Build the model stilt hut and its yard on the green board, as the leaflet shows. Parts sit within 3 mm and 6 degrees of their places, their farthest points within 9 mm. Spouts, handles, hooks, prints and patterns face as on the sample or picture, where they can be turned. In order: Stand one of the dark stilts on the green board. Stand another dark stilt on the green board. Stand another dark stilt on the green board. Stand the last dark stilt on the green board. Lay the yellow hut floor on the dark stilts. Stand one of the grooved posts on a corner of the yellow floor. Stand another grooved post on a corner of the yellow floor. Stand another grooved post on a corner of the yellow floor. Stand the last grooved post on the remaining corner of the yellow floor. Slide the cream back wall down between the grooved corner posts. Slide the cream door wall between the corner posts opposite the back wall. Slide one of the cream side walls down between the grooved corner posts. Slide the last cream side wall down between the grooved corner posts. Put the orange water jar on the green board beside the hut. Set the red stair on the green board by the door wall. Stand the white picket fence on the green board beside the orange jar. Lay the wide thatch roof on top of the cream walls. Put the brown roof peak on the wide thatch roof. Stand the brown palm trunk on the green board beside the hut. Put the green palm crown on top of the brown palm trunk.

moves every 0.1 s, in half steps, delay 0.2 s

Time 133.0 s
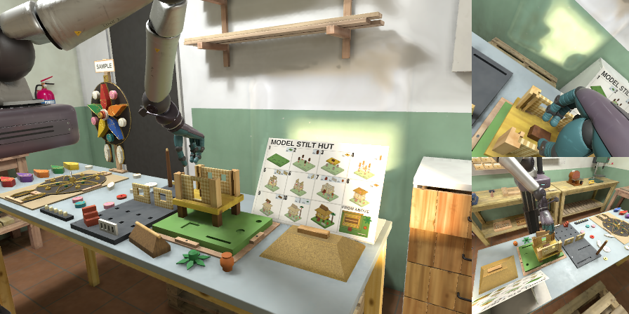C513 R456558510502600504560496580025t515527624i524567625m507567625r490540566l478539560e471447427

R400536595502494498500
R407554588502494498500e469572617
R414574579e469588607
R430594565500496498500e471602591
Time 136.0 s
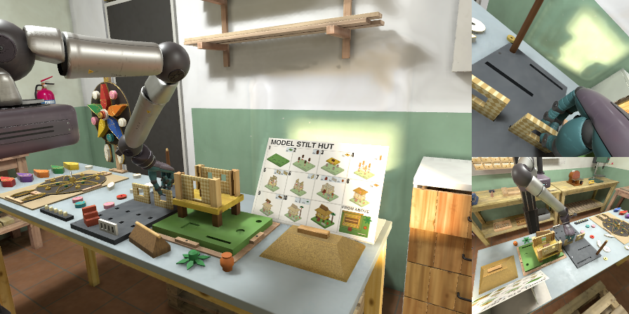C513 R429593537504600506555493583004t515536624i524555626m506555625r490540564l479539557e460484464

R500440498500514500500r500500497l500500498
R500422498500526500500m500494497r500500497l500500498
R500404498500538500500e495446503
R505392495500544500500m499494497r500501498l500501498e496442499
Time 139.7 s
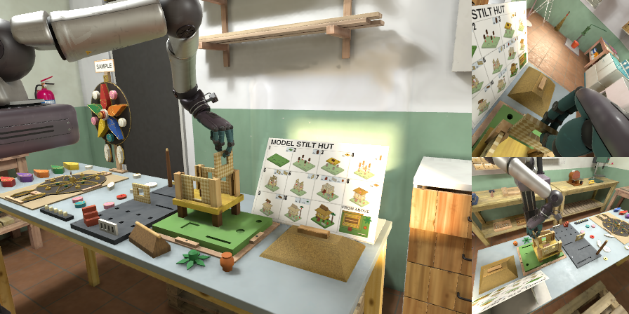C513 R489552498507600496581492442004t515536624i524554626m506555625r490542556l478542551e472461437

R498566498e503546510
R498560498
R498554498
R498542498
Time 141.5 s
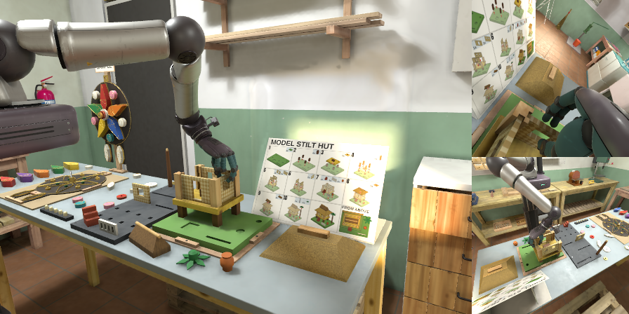C513 R489571498507600496581492442025t515526624i523567626m506566625r490541560l478541554e472473441

Rl500500502
Rr500500502
Rl501500502
hold
R498498498l500500502
R498482498
R498462498502498500500
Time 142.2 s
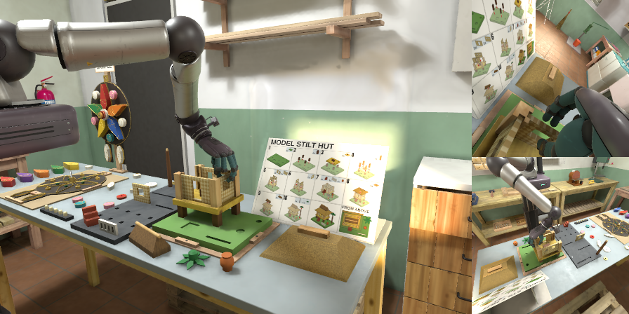C513 R489571498507600496581492442025t515527624i524567626m506567625r490541566l479539558e472473442

R489440505500490500500
R476432513500478500500
R451440529500466500500e494456501
R429458543500458500500e490468515
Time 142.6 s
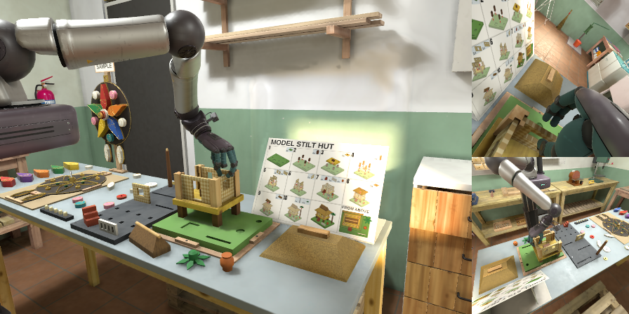C513 R488564499507600497583493444025t515527624i524567626m506567625r490541566l478539560e472467440

R414480554500454500500e485484532
R407496560500454500500e482492542
R407510560500454500500e481502546
R405518557500454500500e479510552
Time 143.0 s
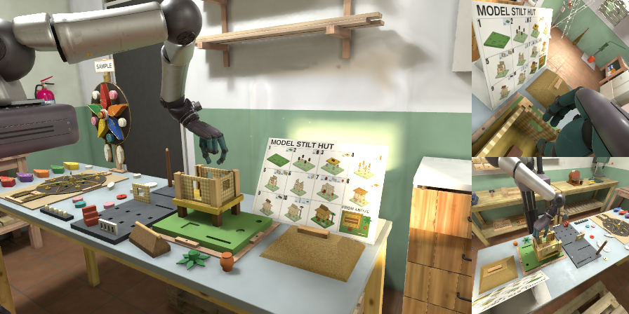C513 R479557505507600498592492462025t515527624i524567626m506567625r490541566l478539560e471463442

R407524558500454500500
R407528558500454500500
R407530558500454500500
R407530558500454500500e472522553
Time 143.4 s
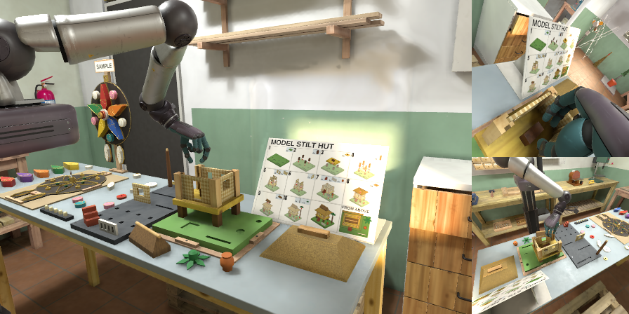C513 R461560516508600500599492492025t515527624i524567626m506567625r490541566l478539560e466464452

R409532556500454500500
R411534556500454502500
R411534556500454502500
R409536556500454500500
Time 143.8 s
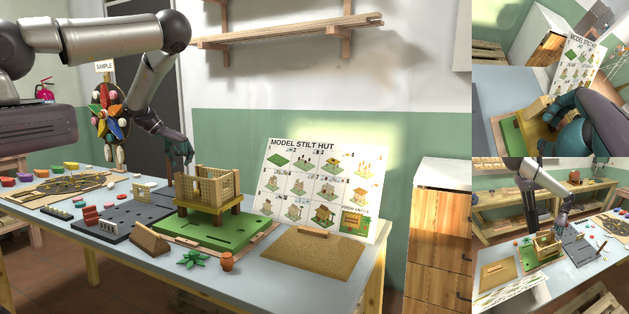C513 R446565526508600501598492519025t515527624i524567626m506567625r490541566l478539560e461468462

R409536556500454500500e463526549
R409538556500454500500e463530545
R411538556500454500500e466530540
R412540554500452500500
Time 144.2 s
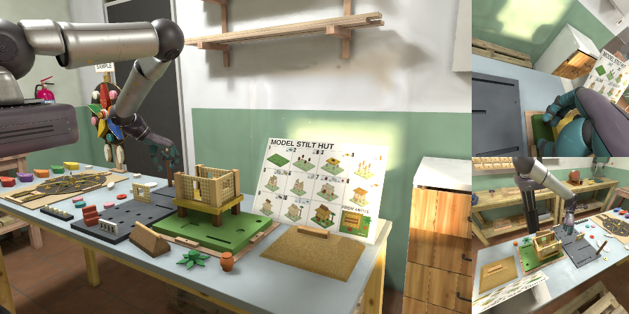C513 R432570535507600502591493541025t515527624i524567626m506567625r490541566l478539560e456470468

R414540554502452500500
R414542554502454502500
R418546551500456502500
R425548546500460502500e461538531
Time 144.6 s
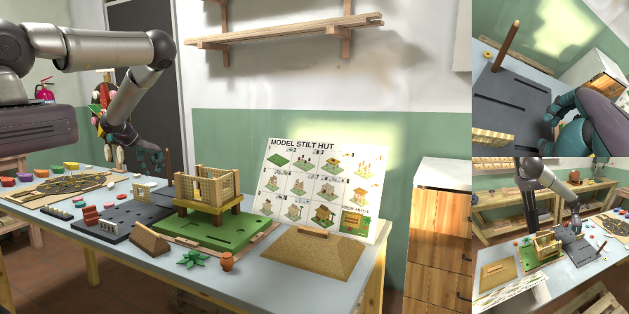C513 R416577545506600504574493567025t515527624i524567626m506567625r490541566l478539560e447476477

R447552531500468500500
R471554516502480500500
R489552505
R496548499
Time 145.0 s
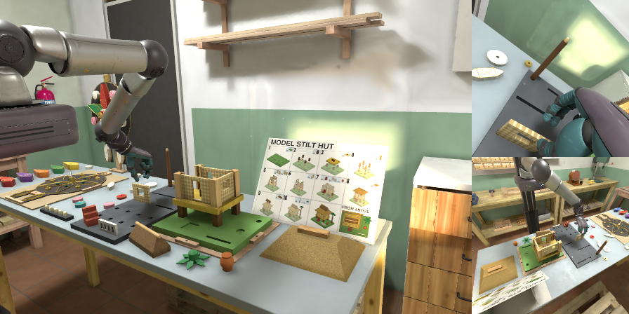C513 R404585553504600504557494582025t515527624i524567626m506567625r490541566l478539560e441482482

R498532498
hold
R500506498
hold
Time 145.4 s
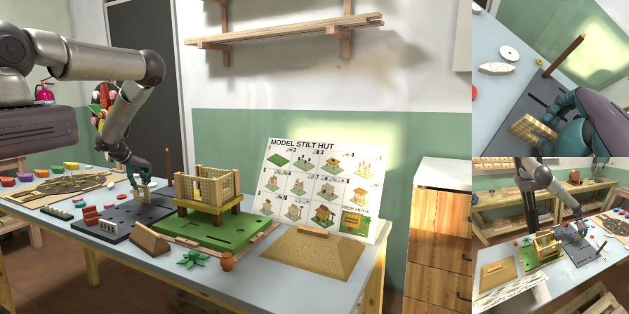C513 R403592553504600505555493583025t515527624i524567626m506567625r490541566l478539560e440486482

hold
hold
Rt500505500i500493499m500495500
R500500498
Rt500505500i500494500m500495500
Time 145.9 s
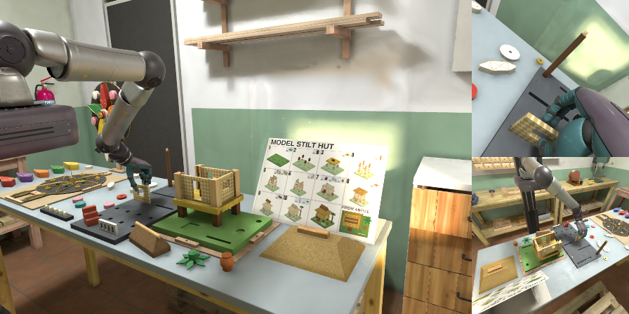C513 R403593553504600505555493583025t515527624i524567626m506566625r490541566l478539560e440487483

R500498498t500505500i500496500m500495500
Ri500496500m500495500
Rt500504500i500495500m500495500
Rt500505500i500495500m500495500
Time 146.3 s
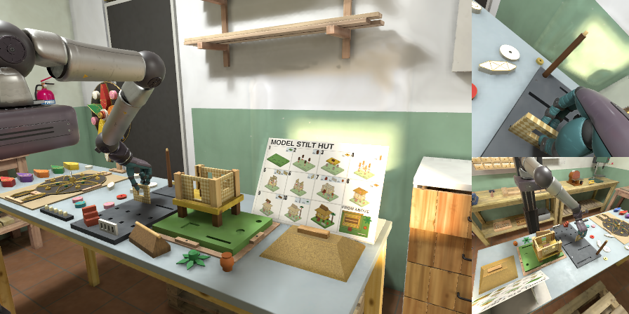C513 R403593553504600505556493583013t515532624i524560625m506561625r490541566l478539560e440487483

Rt500503500i500495500m500495500
R500502498i500499499m500499499
Rt500507497i499497498m500498498r500500499l501500499
Rt501512496i499496498m500497498r500500497l501500497
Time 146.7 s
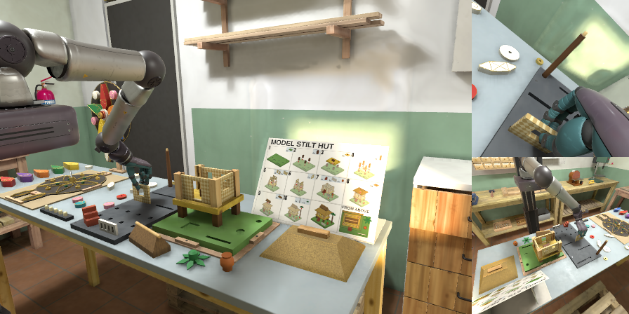C513 R403592553504600505556493583006t515535625i524555626m506555626r490541566l478539560e440486483

Rt501513496i498494498m500495498
R500492498r500500497l501500497
R500476498t501511496m499494497r500500497l500500498
R505460495500506500500l500500498e513476492
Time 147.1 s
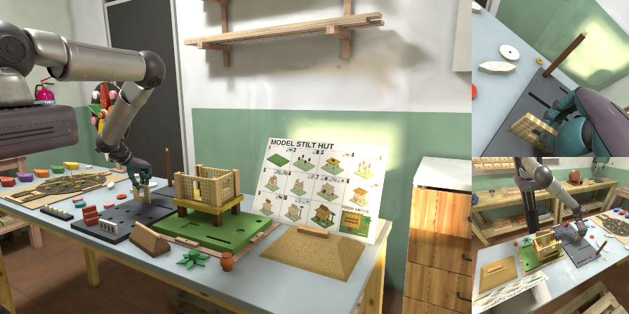C513 R403593553504600505556493583004t515537624i524555625m507556625r490540563l479540557e440487482

R511452492500514500500r500500497l500500498
R523448483500526500500
R534444475500536500500m500495498r500501497l500501498
R547442468500544500500
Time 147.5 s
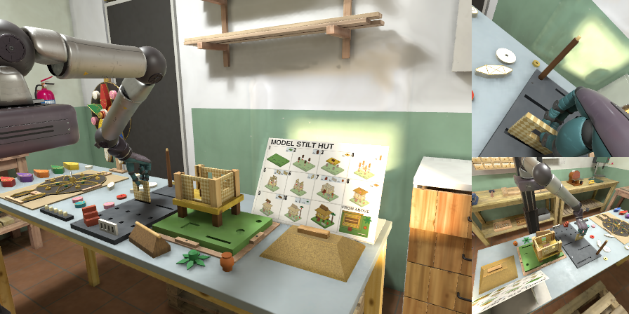C513 R404586553504600505559493580004t515536624i523555625m506555625r491540560l479540554e442482481

R554442463500548500500
R558444462500548500500r499501498l500501498
R556444461500548500500e528474476
R558444460498548500500
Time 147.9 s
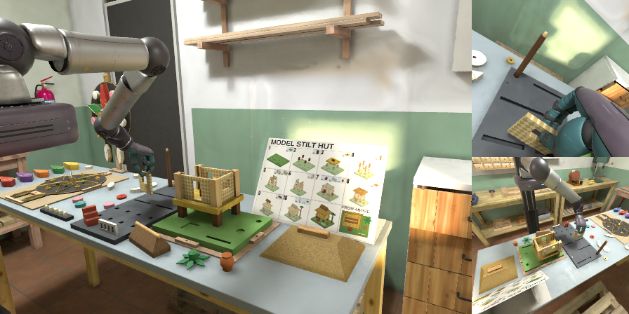C513 R412577548505600504577493563004t515536624i523555625m506555625r491541558l479541553e446476479

R558446460498548500500
R560446460498548500500
R558448460500548500500
R560450460500548500500
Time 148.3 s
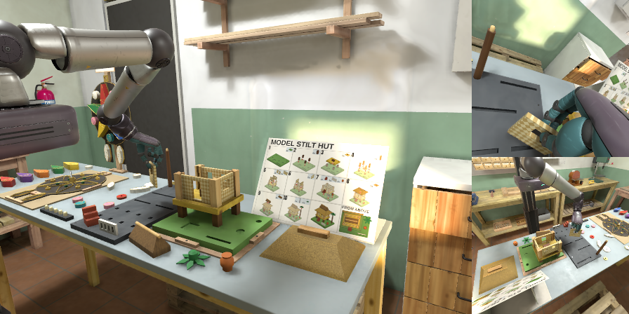C513 R421568542506600503590494542004t515536624i523555625m506555625r490542556l478541551e449473475

R560450460500548500500e524482473
R560450458498548500500
R560450458498550500500
R562452458500550500500
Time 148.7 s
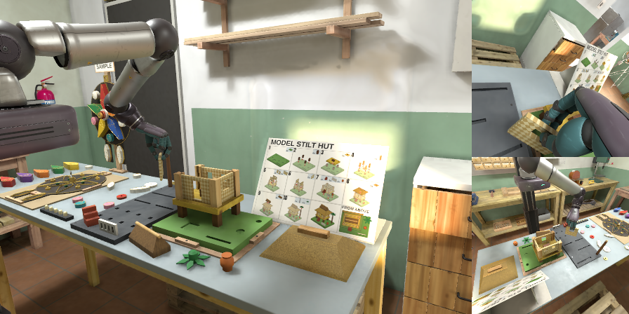C513 R431559536506600501599494516004t515536624i523555625m506555625r490542556l478541551e453468471

R562452458500548500500
R565456457500548500500
R565458457498548500500e514468472
R567464455498548500500e510460473
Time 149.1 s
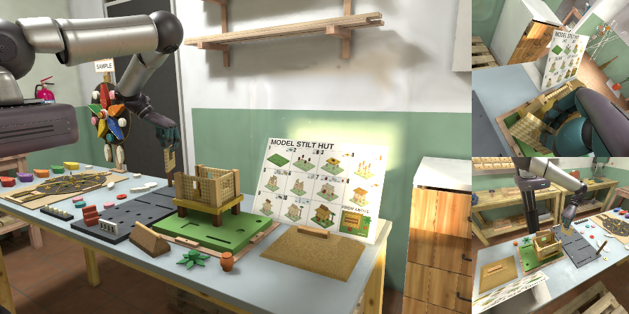C513 R441551529506600499599494487004t515536624i523555625m506555625r490542556l478541551e457465466

R567472455498548500500e510464473
R560486458500544500500e505468480
R543508470500536498500e499484496
R525518481500524498500
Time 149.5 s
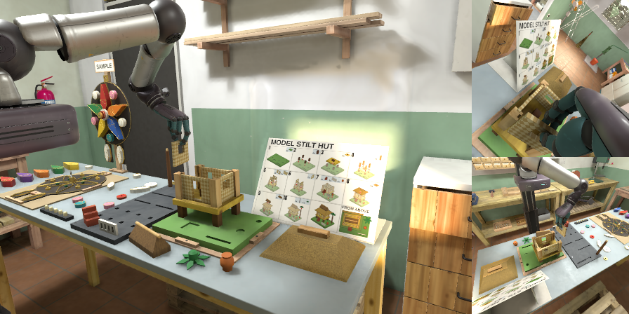C513 R454544521505600496590494457004t515536624i523555625m506555625r490542556l478541551e460458460

hold
hold
hold
hold
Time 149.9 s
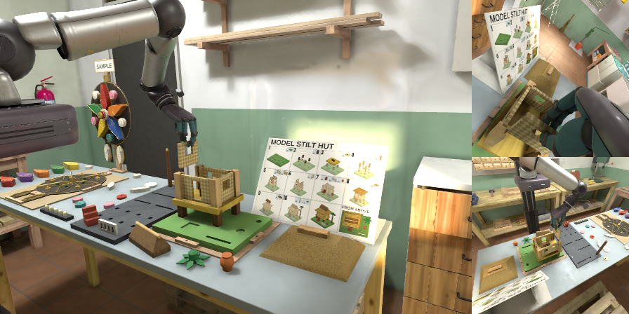C513 R459546518505600496583493445004t515536624i523555625m506555625r490542556l478541551e460457460

R498508498500498498500
R496514497501498496500
R496520497
R498524500
R500534500
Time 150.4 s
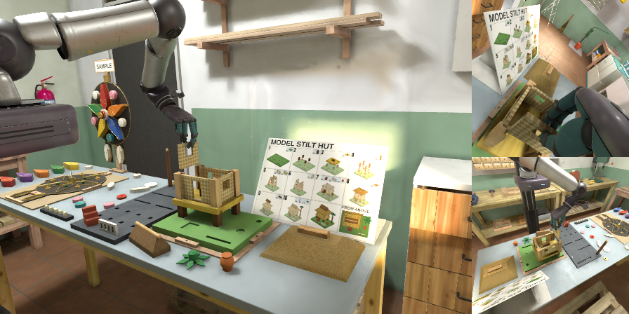C513 R458547518507600496583492445004t515536624i523555625m506555625r490542556l478541551e459458461

R500544498
R498556498
R499562496
R500564498
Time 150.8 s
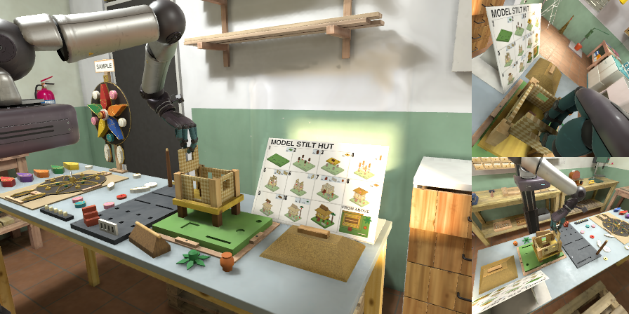C513 R458552518507600496584492446004t515536624i523555625m506555625r490542556l478541551e459461462

R498564498
R498560498
R498554498
R500542498
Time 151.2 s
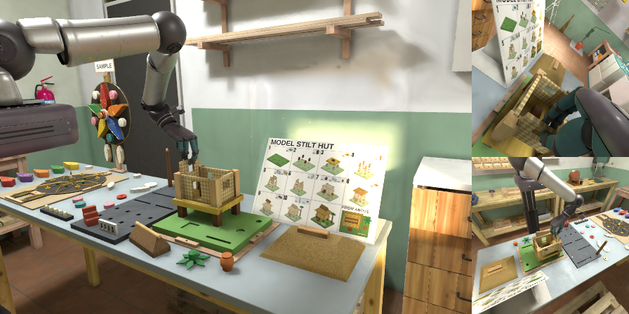C513 R458564518507600496583492446004t515536624i523555625m506555625r490542556l478541551e458469465

R500530498
R500518498
hold
R498504498
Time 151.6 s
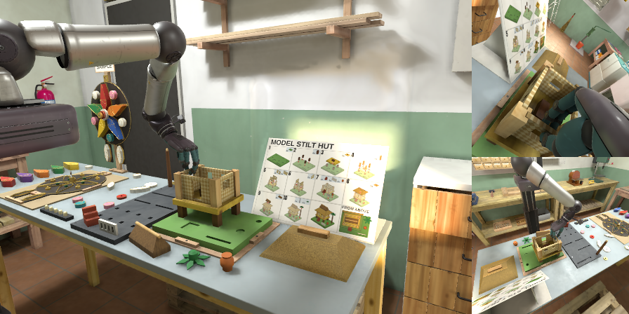C513 R459570518507600496583492445004t515536624i523555625m506555625r490542556l478541551e458472466

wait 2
Rt500505499i500497499m500497499r500501500
R498502498t500499500i500499500m500499500r500500499
Rt500498500i500502500m500502500r500499500
Rt500496500i500504500m500505500r500499500
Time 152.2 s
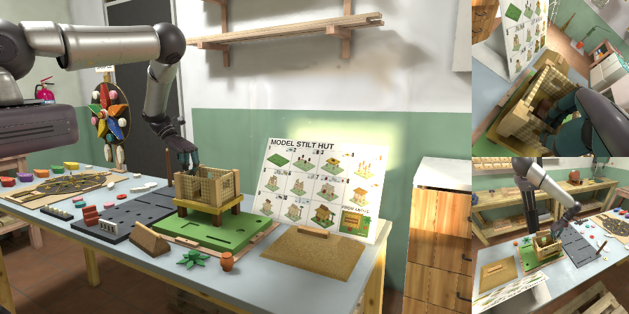C513 R458571518507600496583492445004t515536624i523555625m506555625r490542556l478541551e458472466

Rt500490500i500512500m500512500r500499502l500499501
R500500498t500479500i499518500m500520500r500501504l501497503
Rt500483500i500519500m500518500r500499505l501498505
hold
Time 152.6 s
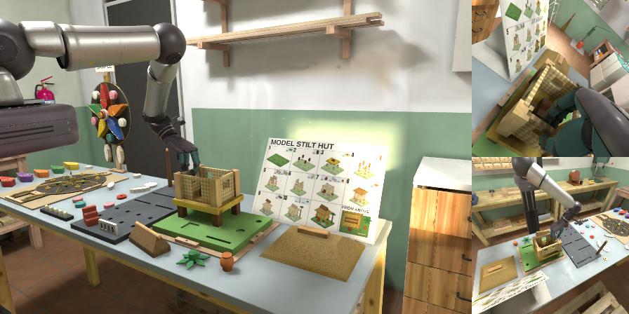C513 R458571518507600496583492446020t515528624i524563626m507564625r490541557l478541552e458472466

Rr500499506l500500502
Rl500500502
Rr500501503
Rr500500502l500500502
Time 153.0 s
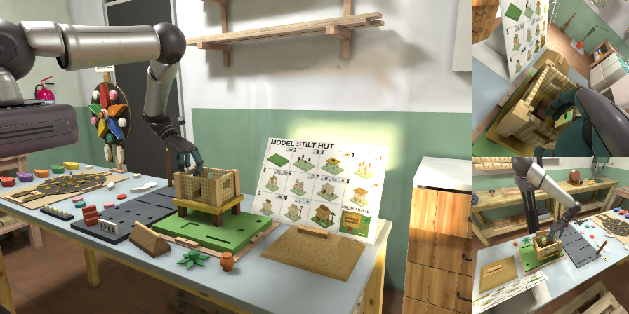C513 R458571518507600496583492446050t515514624i523579626m507579625r490540563l479539556e458472466

Rr500500501
Rl501500502
hold
hold
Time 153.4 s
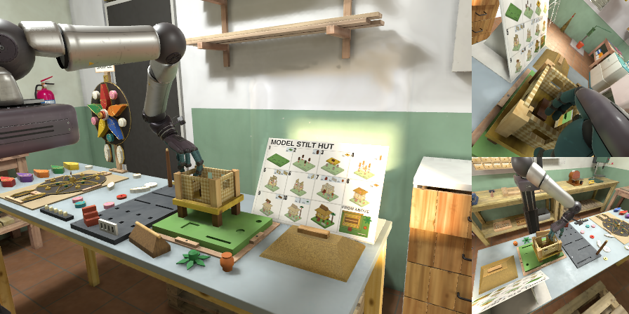C513 R458571518507600496583492446050t515514624i524579626m507579625r490540566l478539559e458472466

R498490498
R498470498e505488493
R501452490500494500500
R507442479500484500500
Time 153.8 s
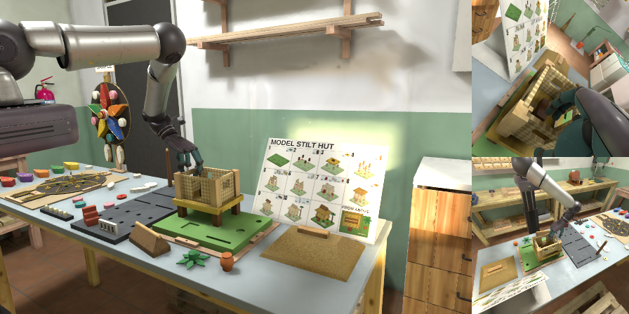C513 R458570518507600496583492446050t515514624i524579626m507579625r490540566l479539559e458472466

R516446458500470500500
R525458437500460502500
R532472418498456502500
R536486406498454502500
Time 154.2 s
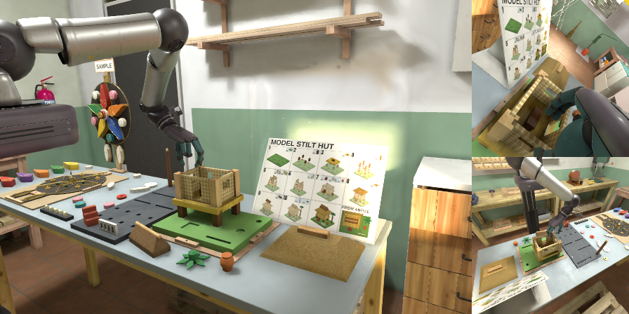C513 R461560513508600497590492458050t515514624i524579626m507579625r490540566l479539559e462462458

R534494404498452502500e535448396
R534500404499452504500
R536504404499452504500
R536506406500454502500
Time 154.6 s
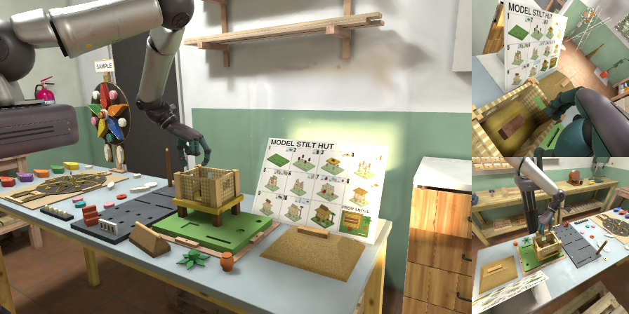C513 R466558499507600498598492481050t515514624i524579626m507579625r490540566l479539559e467454446

R536508406498454502500
R534510406498452502500e504462389
R534512406498452502500e500466383
R534514406500452502500e495472380
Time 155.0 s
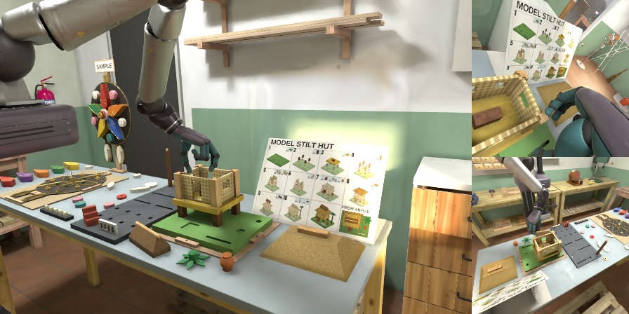C513 R472559484506600499600494508050t515514624i524579626m507579625r490540566l479539559e470447428

R534518406500454502500e488476383
R533522408500454502500e486484383
R533528408497452504500e482494384
R533532410498452502500
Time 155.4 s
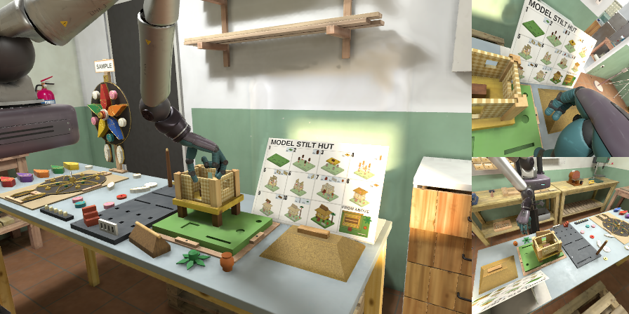C513 R478561468505600500593495535050t515514624i524579626m507579625r490540566l479539559e470441408

R534540414500452502500
R532546418500452502500
R529556423500452502500
R527566427498452502500
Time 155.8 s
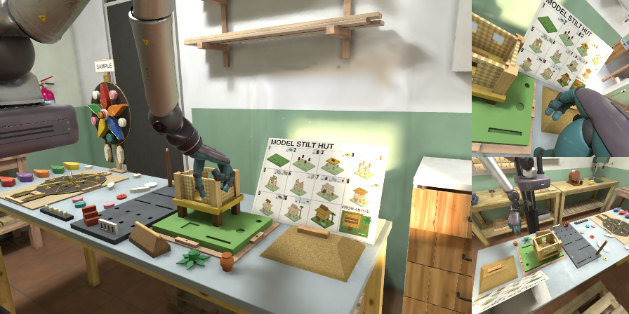C513 R484567454504600500580497560050t515514624i524579626m507579625r490540566l479539559e467442389

R523574437500454502500
R520582446500454502500
R514588458500454502500
R511594467498452502500
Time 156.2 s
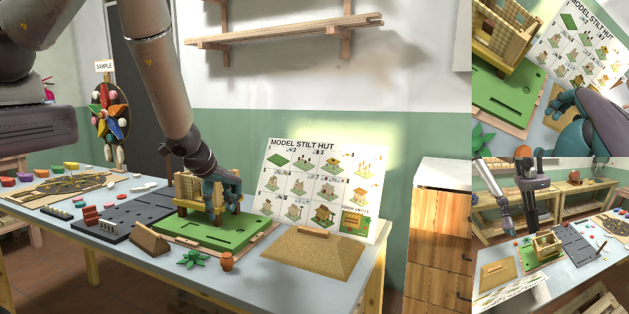C513 R489579441502600500558499582050t515514624i524579626m507579625r490540566l479539559e464455369

R507588479498458502500
R504574488498466502500
R501550496500476502500
hold
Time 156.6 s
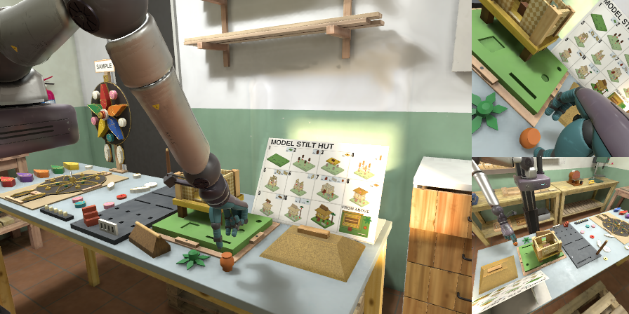C513 R491594436501600499535500594050t515514624i524579626m507579625r490540566l479539559e462473361

R500512500
hold
R500502502
hold
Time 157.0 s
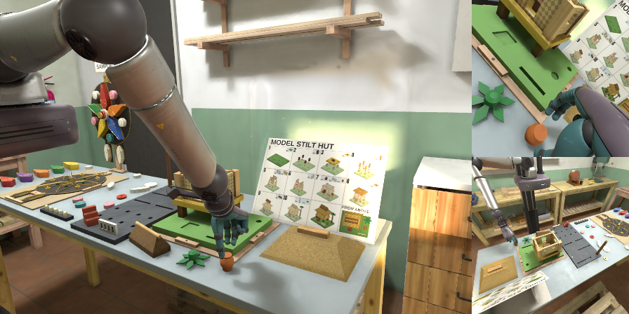C513 R491597436500600499530501595050t515514624i524579626m507579625r490540566l479539559e461477360

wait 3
R500502502
hold
hold
R498514502
R498528502
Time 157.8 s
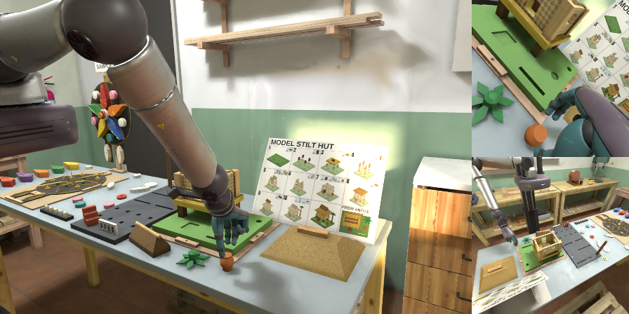C513 R491597436500600499530500595050t515514624i524579626m507579625r490540566l479539559e462477360

R498540502
R500544500
R498544500
R498540500
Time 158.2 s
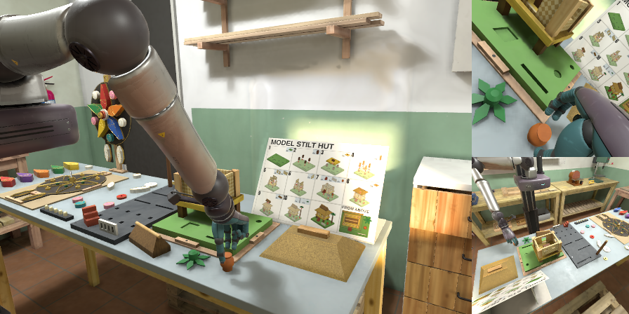C513 R491602437500600499530500595050t515514624i524579626m507579625r490540566l479539559e462482360

R498528500
hold
R500506500
hold
